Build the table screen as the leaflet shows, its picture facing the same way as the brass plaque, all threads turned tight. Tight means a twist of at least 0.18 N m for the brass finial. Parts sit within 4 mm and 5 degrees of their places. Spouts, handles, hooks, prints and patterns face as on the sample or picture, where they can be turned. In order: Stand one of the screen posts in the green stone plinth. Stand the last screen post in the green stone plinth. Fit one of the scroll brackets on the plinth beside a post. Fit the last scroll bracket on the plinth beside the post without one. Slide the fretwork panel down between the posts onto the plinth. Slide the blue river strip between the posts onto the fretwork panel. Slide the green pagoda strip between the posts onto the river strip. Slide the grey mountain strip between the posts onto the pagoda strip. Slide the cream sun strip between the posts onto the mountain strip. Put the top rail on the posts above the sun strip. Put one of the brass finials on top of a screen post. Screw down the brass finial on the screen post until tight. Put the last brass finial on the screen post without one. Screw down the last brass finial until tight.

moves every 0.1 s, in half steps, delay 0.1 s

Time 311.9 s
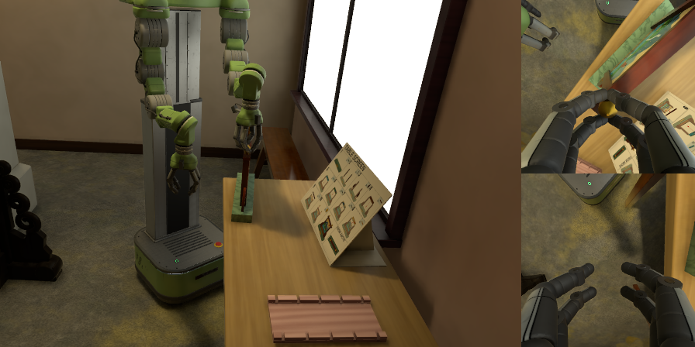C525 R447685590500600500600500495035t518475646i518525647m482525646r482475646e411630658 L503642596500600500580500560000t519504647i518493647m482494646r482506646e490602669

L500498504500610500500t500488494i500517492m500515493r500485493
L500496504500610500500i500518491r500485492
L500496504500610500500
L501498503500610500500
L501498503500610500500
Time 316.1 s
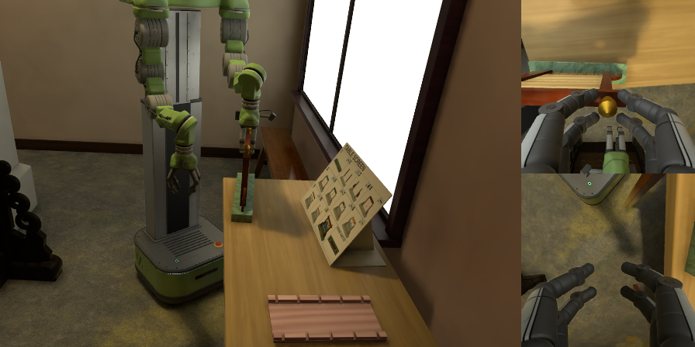C525 R447685590500600500600500495035t518475646i518525647m482525646r482475646e411630658 L502642596500600500509500400024t518520647i518480647m482480647r482520647e489596670

L499496502500388500500
L501498503500388500500
L500498504500388500500
L500498504500388500500
L501498503500388500500
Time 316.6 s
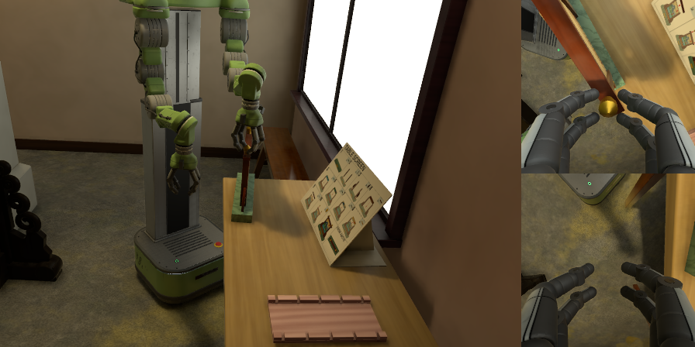C525 R447685590500600500600500495035t518475646i518525647m482525646r482475646e411630658 L502642596500600500589500455024t518520647i518480647m482480647r482520647e490599669

L501498503500386500500
L500498504498386499500
L500498504500388500500
L498498504500388500500
L501496503500388500500
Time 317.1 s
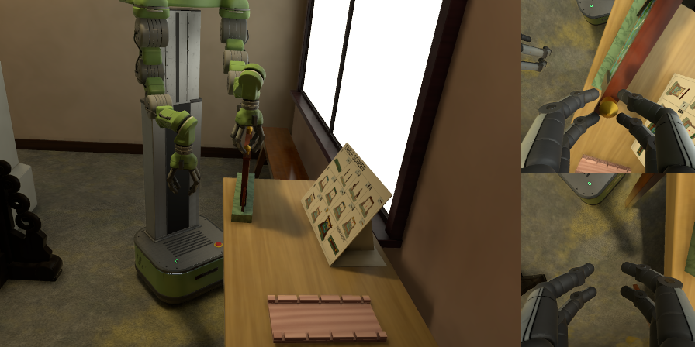C525 R447685590500600500600500495035t518475646i518525647m482525646r482475646e411630658 L502642596500600500585500553024t518520647i518480647m482480647r482520647e490602669

L500500504500392500500t500496500i500503500m500503500r500497500
L500498504498410499500t500494500i500505500m500505500r500495500
L500498504498434499500t500494500i500505500m500505500r500495500
L500496504500464500500t500494500i500505500m500505500r500495500
Lt500494500i500505500m500505500r500495500
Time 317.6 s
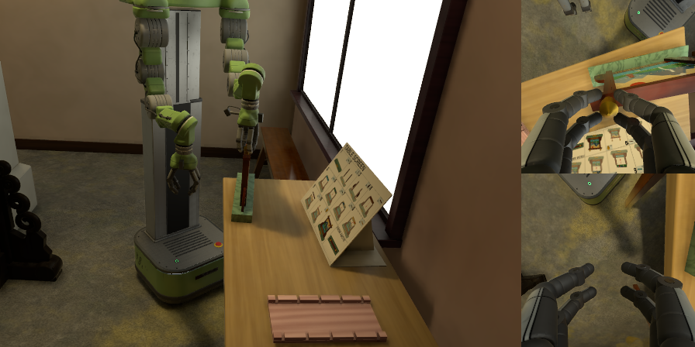C525 R447685590500600500600500495035t518475646i518525647m482525646r482475646e411630658 L502642596501600500522500597013t518514647i518485647m482485647r482516647e490604668

Lt500494500i500505500m500505500r500495500
Lt500494500i500505500m500506500r500495500
L501498503500504500500t500495500i500505500m500506500r500495500
L501498503500522500500i500505500m500506500r500495500
L500498504499546502500t500498499m500503499
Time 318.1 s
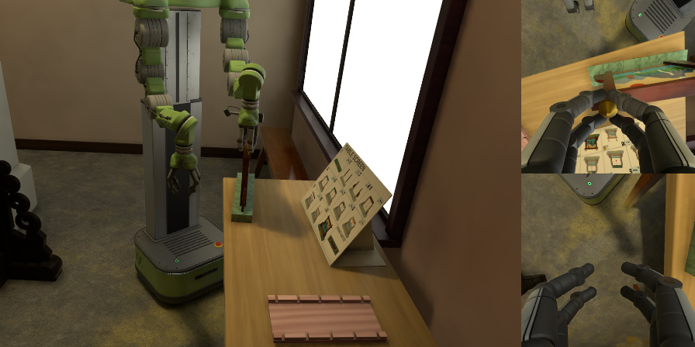C525 R447685590500600500600500495035t518475646i518525647m482525646r482475646e411630658 L502642596500600501523499597000t518506647i518491647m482491647r482509647e490603668

L500500504499576502500t500494497i500507497m500508496r500493497
L500500504500598500500t500490496i500513494m500513494r500487494
L500498504500608500500t500490495i500514493m500513494r500486493
L500498504500610500500t500490495i500515492m500514493r500485493
L501498503500610500500t500489494i500517491m500515492r500484492
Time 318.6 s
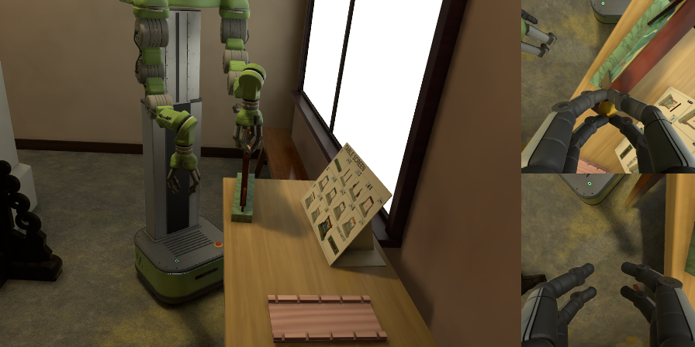C525 R447685590500600500600500495035t518475646i518525647m482525646r482475646e411630658 L502642596500600500585500553000t519504647i518493647m482495646r482507647e490602668

L501498503500610500500m500516492r500483492
L500496504500610500500t499489494
L500496504500610500500
L500498504499612502500
L500498504499612502500
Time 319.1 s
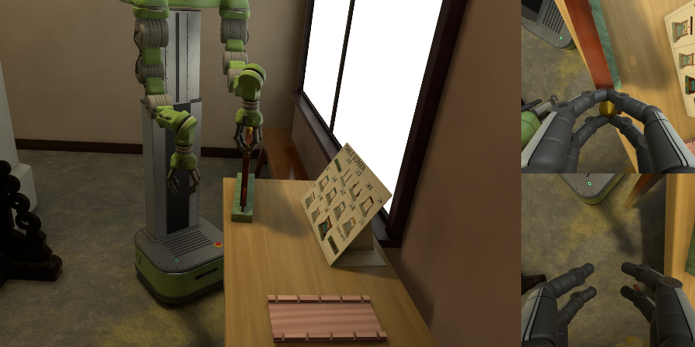C525 R447685590500600500600500495035t518475646i518525647m482525646r482475646e411630658 L502642596500600501591500458000t519503646i518493647m482495646r482506646e490600669

L500498504500610500500
L501498503498610499500
L501496503500610500500
L500496504500610500500r500484492
L499498502500610500500
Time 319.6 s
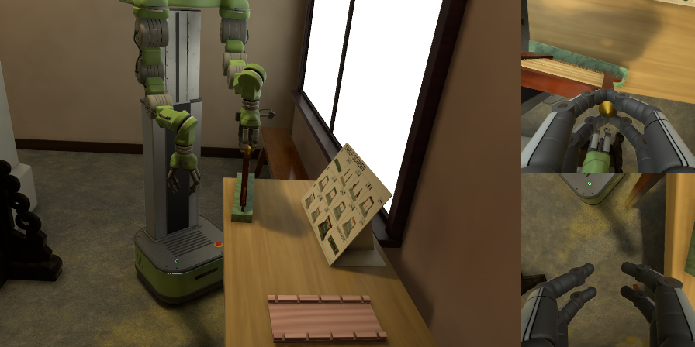C525 R447685590500600500600500495035t518475646i518525647m482525646r482475646e411630658 L503642596500600501513501401000t519503646i518493647m482495646r482506646e490596670

L501498503500610500500
L500496504500610500500
L500498504499610502500
L501498503499612502500
L501498503500612500500
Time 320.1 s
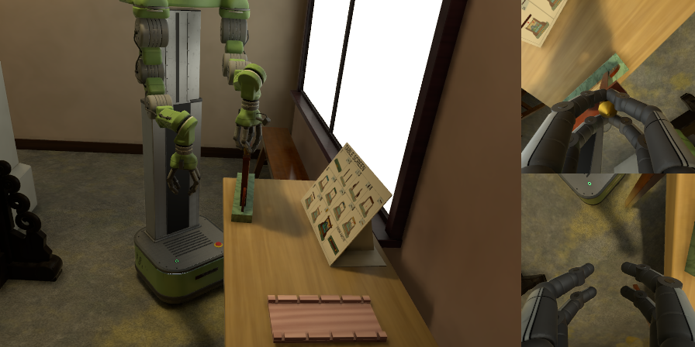C525 R447685590500600500600500495035t518475646i518525647m482525646r482475646e411630658 L502642596500600500424500435000t519503646i518493647m482495646r482506646e489592671

L498498504500610500500
L498498504500606500500m500515492
L501498503500588500500t500496497i500510495m500508495r500491495
L501496503499564502500t500508499i500498498m500495499r500504498
L501496503499534502500t500515500i500488500m500486500r500512500
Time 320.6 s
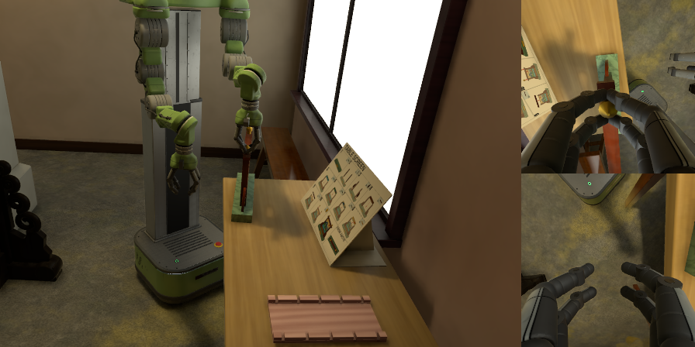C525 R447685590500600500600500495035t518475646i518525647m482525646r482475646e411630658 L502642596501600500402500519000t519504646i518493646m482495646r482507646e489588672

L500496504500512500500t499515501i500487501m500486501r500513501
L500498504m500488501r500512501
L500500504500500500500r500505501
Lt500501500m500498500
Lt500502500i500497500m500498500r500502500
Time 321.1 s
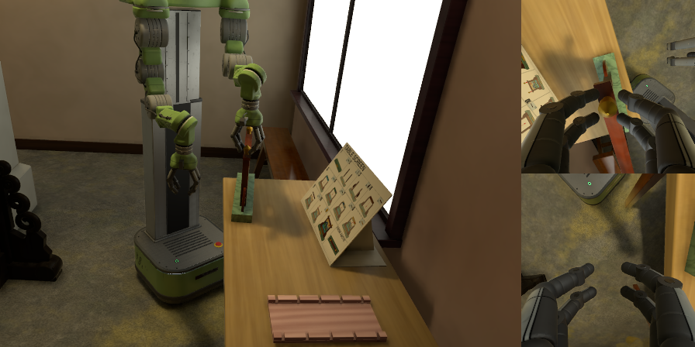C525 R447685590500600500600500495035t518475646i518525647m482525646r482475646e411630658 L502642596500600500404500529024t518520647i518480647m482480646r482520647e489587672

hold
hold
hold
hold
L500498504500478500500t500499500i500502500m500501500r500498500
L500498504500450500500t500495499i500508498m500507499r500492498
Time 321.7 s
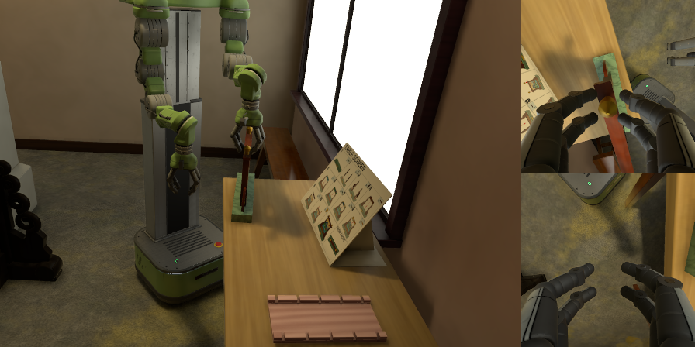C525 R447685590500600500600500495035t518475646i518525647m482525646r482475646e411630658 L502642596500600500404500527028t518522647i518478647m482478646r482522646e489587672

L501498503498422499500t500499500i500502500m500501500r500498500
L501498503498402499500t500495499i500507498m500507498r500493498
L500500504500390500500t500501501i500498501m500498501r500503501
L500498504500388500500
L501498503500388500500r500504501
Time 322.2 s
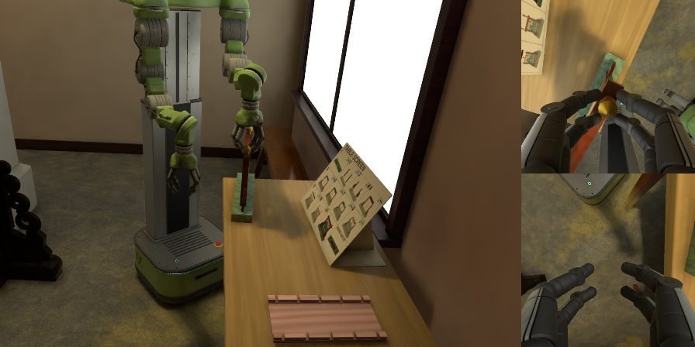C525 R447685590500600500600500495035t518475646i518525647m482525646r482475646e411630658 L502642596500600500414500449020t518518646i518483646m482483646r482517646e489591671

L499498502500388500500t500501500
L501498503500386500500i500499500
L500498504498386499500
L500498504498388499500
L498498504500388500500
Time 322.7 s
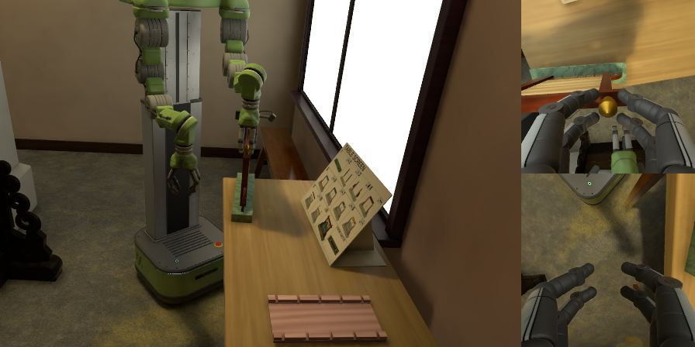C525 R447685590500600500600500495035t518475646i518525647m482525646r482475646e411630658 L502642596500600500498500400024t518520647i518480647m482480647r482520646e490595670

L501498503500388500500
L501498503500388500500
L500500504500388500500
L500498504500388500500
L500498504500388500500
